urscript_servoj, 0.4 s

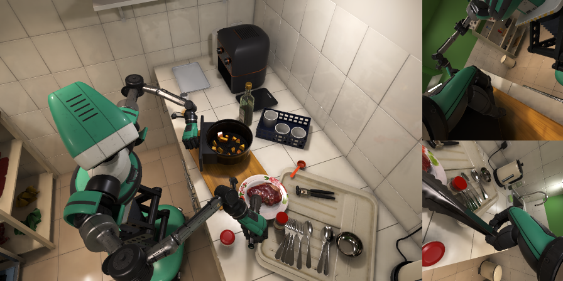R joints 127 42 -108 90 73 -83 45, 601 -242 200, -6 -34 -94, 100 -9 -3, 10, tips 17 32 124, 24 57 125, 6 58 124, -10 43 56, -22 42 51. L joints 106 102 -107 128 144 -59 -102, 336 218 76, 28 -42 -86, 24 90 -36, 18, tips 18 2 124, 19 -32 79, 6 -31 77, -7 -24 79, -19 -37 104. Torso joints 242. Base. Camera 509 -565 1123, -6 63 -77, 100 6 -4
servoj([2.2092, 0.7351, -1.8826, 1.5780, 1.2688, -1.4401, 0.7871]) # right
rq_move(227) # right
set_thumb([0.017, 0.032, 0.124]) # right
set_index([0.024, 0.057, 0.125]) # right
set_middle([0.006, 0.058, 0.124]) # right
set_ring([-0.010, 0.043, 0.056]) # right
set_little([-0.022, 0.042, 0.051]) # right
servoj([1.8525, 1.7861, -1.8666, 2.2407, 2.5073, -1.0351, -1.7885]) # left
rq_move(208) # left
set_thumb([0.018, 0.002, 0.124]) # left
set_index([0.019, -0.032, 0.079]) # left
set_middle([0.006, -0.031, 0.077]) # left
set_ring([-0.007, -0.024, 0.079]) # left
set_little([-0.019, -0.037, 0.104]) # left
set_torso([0.242])
set_base([0.000, 0.000, 0.0000])

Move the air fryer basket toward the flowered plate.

servoj([2.2097, 0.7418, -1.8794, 1.5838, 1.2727, -1.4388, 0.7894]) # right
rq_move(255) # right
set_thumb([0.018, 0.055, 0.116]) # right
set_index([0.021, 0.044, 0.119]) # right
set_middle([0.006, 0.048, 0.120]) # right
set_ring([-0.010, 0.043, 0.055]) # right
servoj([1.8147, 1.6805, -1.9059, 2.2288, 2.4934, -0.9215, -1.8537]) # left
rq_move(211) # left
set_thumb([0.018, 0.000, 0.125]) # left
set_index([0.019, -0.031, 0.079]) # left
set_middle([0.006, -0.031, 0.074]) # left
set_ring([-0.008, -0.023, 0.071]) # left
set_base([0.000, 0.000, 0.0001])
